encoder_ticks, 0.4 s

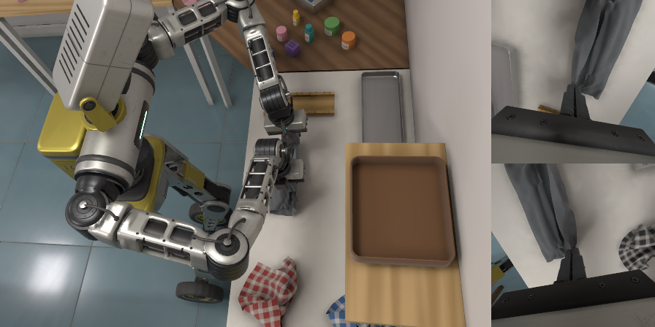R joints 83 15 -103 97 71 -75 -4, 431 -8 101, 19 0 -98, 98 -1 19, 2. L joints 85 40 -106 110 69 -70 -15, 431 142 100, 19 0 -98, -98 0 -19, 2. Torso joints 444. Base. Camera 549 -502 1222, -20 44 -88, 98 10 -17
2995,2221,873,3147,2850,1194,2006,2,3019,2501,837,3298,2831,1252,1881,2,444,0,0,2048

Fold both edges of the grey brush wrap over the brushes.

2997,2232,857,3265,2785,1164,2123,0,3014,2534,824,3419,2747,1225,1982,0,444,0,0,2048
